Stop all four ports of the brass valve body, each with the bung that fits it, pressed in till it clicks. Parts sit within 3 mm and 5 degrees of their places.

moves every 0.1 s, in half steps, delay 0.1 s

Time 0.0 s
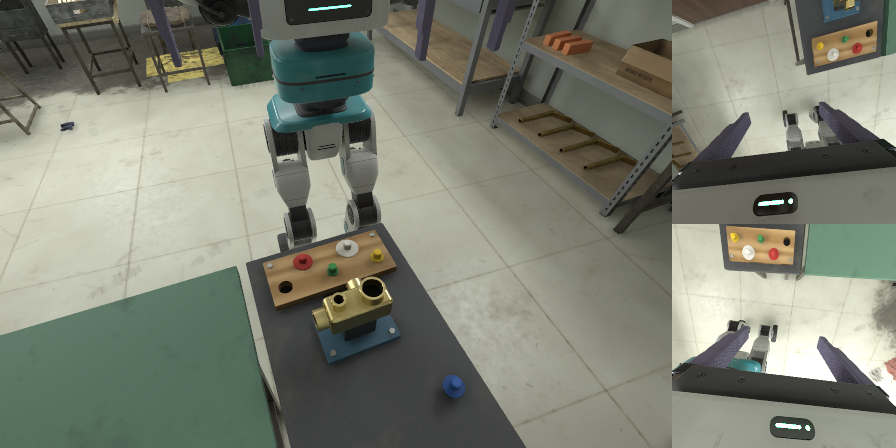C548 R447562405500600500404500474128e384506445 L551562407500600500404500473128e588508471

hold
B505500505
B516500519
B531501537
L505504494 B543502552
R507502494 L507504496 B551503561
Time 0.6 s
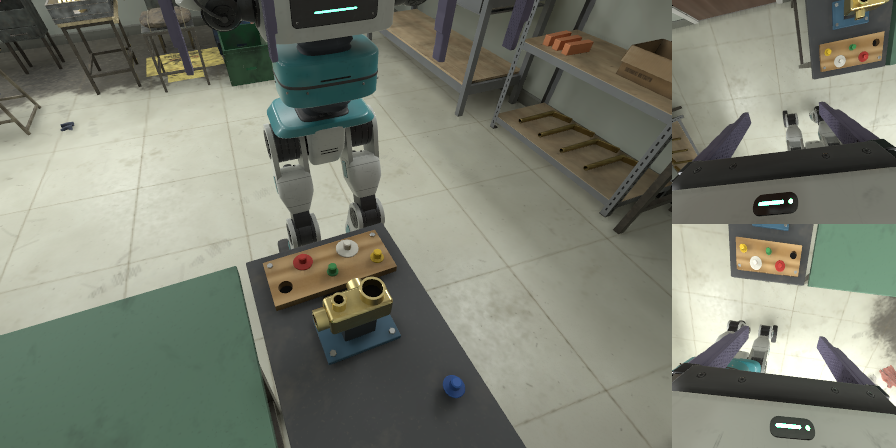C548 R461562391500600500407500464128e395506424 L564562404501600500407500464128e595508471

B553503563
B549503558
B540502548
B527501533
B512500515
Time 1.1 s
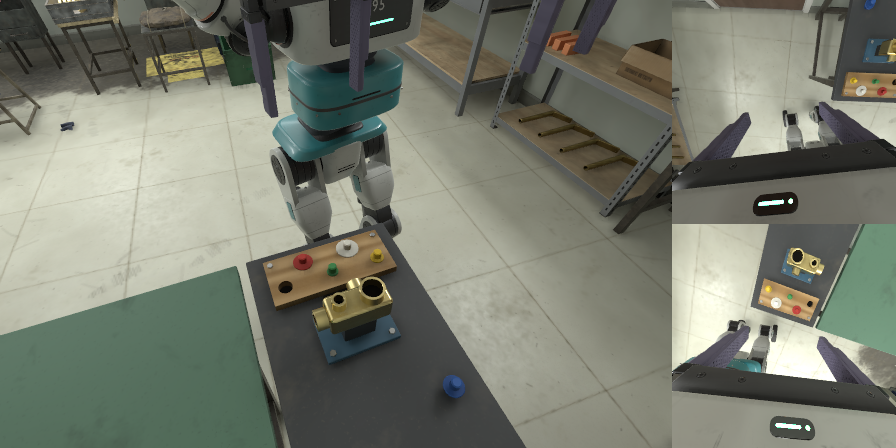C548 R495563366500600500415500447128e422506386 L593563398500600500416500446128e610508471

R493498504 L492496502
hold
L498500501
hold
hold
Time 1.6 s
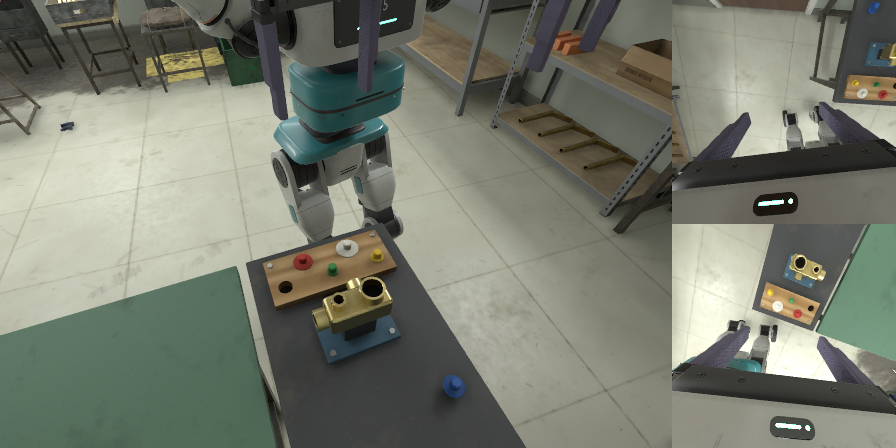C548 R494562366500600500416500446128e422506385 L592562399500600500416500446128e609508471

hold
hold
hold
R498508499499508498470
R496520499501516496460
R491538497504528493460
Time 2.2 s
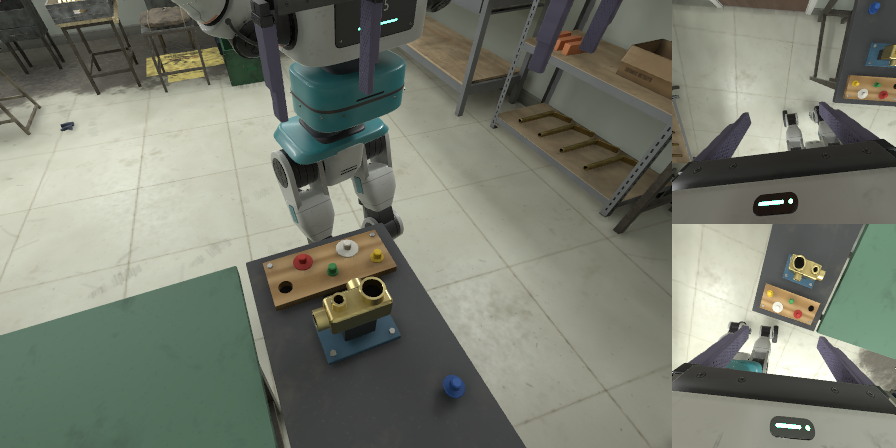C548 R494564366502600500413501451128e421507385 L592562399500600500416500446128e610508471

R486550494504540493460
R484558494505548490500
R484562496507550489460
R484562494507550489460
R485562492508550491460
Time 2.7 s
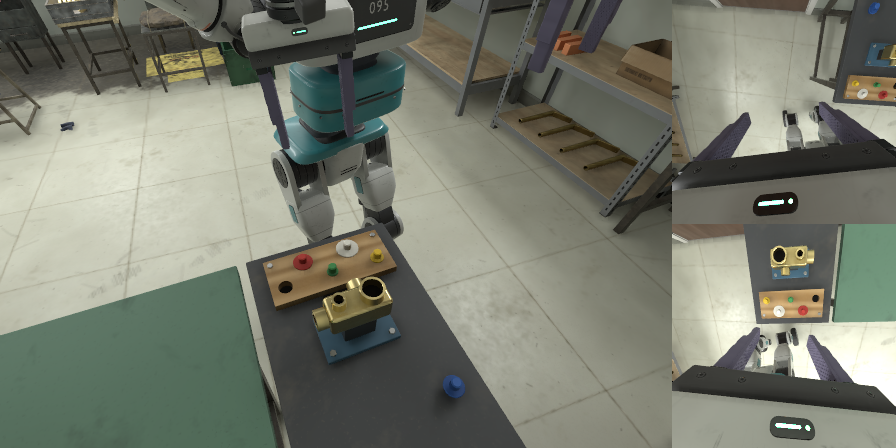C548 R490580365511599503401512493088e410517385 L592562399500600500416500446128e610508471

R485560492510550491460
R484560494512550490460e460556499
R484562494512550492478e462560499
R483562492512550492500
R483560492514548492500
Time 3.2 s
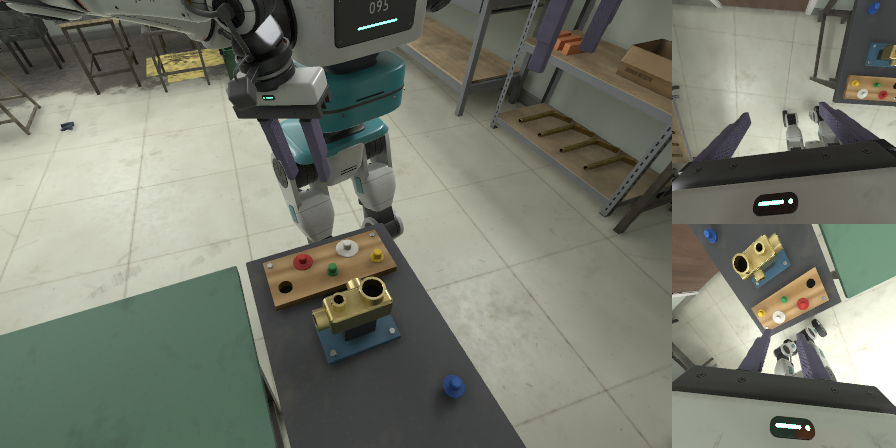C548 R485597363522597506410518541048e400532385 L592562399500600500416500446128e610508471

R483560492514548492500
R483562491517548493500
R483562491517548495500
R483562492519548494500
R485560492519548494500e488642522
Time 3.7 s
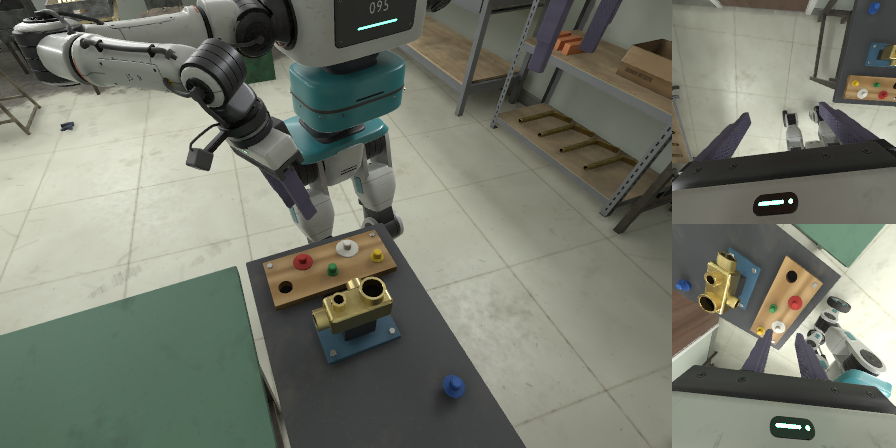C548 R481612360531595509436514575043e393551387 L592562399500600500416500446128e610508471

R483562492519546494500e495620533
R483562492520544496500e496588537
R490564495516536497500e497560532
R497562497512524498500
R502550499506512498500
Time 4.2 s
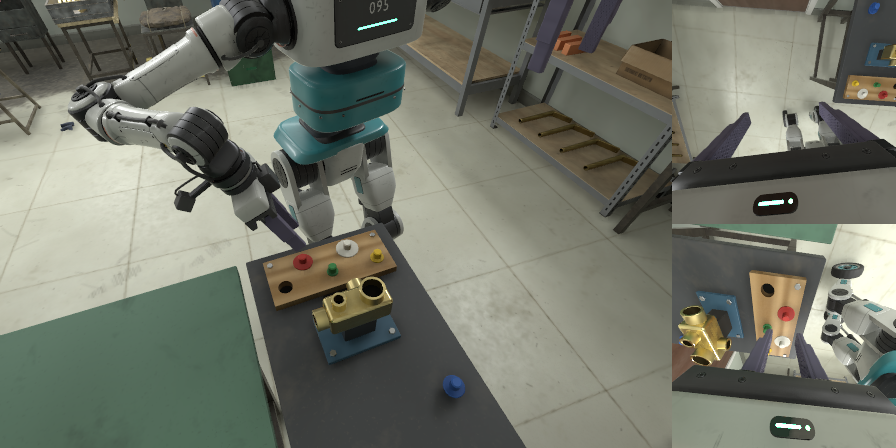C548 R478631359540591512471500596043e392582396 L592562399500600500416500446128e610508471

R504532501
R502516501
hold
hold
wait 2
R502508501
